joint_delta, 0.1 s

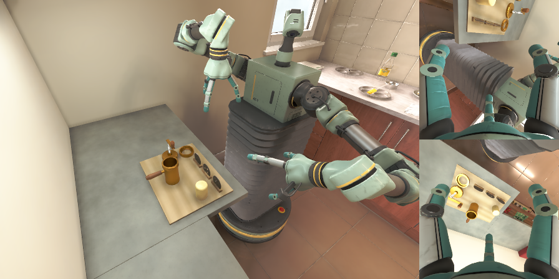R joints 118 9 -78 94 -106 128 136, 383 25 333, 0 0 -100, 0 100 0, 142, tips 0 -82 147, 71 41 147, -71 41 147. L joints 42 76 -20 103 -84 111 -53, 383 331 229, 1 -79 -61, 67 -45 59, 142, tips 0 82 147, 71 -41 147, -71 -41 147. Torso joints 295. Base. Camera 770 580 668, -43 -66 -61, -85 53 2

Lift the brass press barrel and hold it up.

R500500500501500500500500 L591377419451550471665500 B500500500
